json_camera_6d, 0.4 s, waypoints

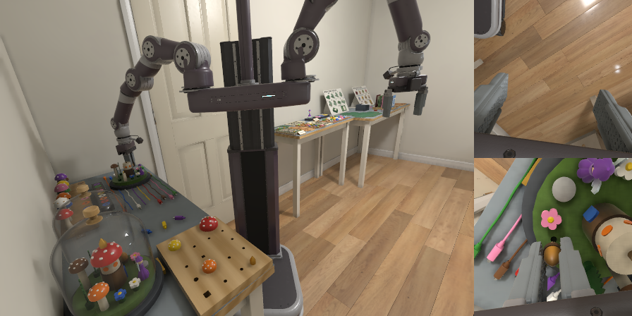R -557 38 1119, 9 94 33, -2 33 -94, 19. L 590 -162 760, 8 94 32, 99 -5 -10, 94. Base. Camera 1199, -8 -94 -32
{"right": {"position": [-0.557, 0.038, 1.119], "rotation": [0.995, -0.082, -0.050, -0.021, 0.330, -0.944], "gripper": 0.019}, "left": {"position": [0.590, -0.162, 0.760], "rotation": [0.075, -0.328, 0.942, 0.994, -0.053, -0.098], "gripper": 0.094}, "base": [0.000, 0.000, 0.000]}

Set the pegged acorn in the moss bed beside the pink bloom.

{"right": {"position": [-0.555, 0.039, 1.117], "rotation": [0.995, -0.082, -0.051, -0.021, 0.331, -0.944], "gripper": 0.014}, "left": {"position": [0.591, -0.162, 0.760], "rotation": [0.075, -0.329, 0.941, 0.994, -0.053, -0.098], "gripper": 0.094}, "base": [0.000, 0.000, 0.000]}
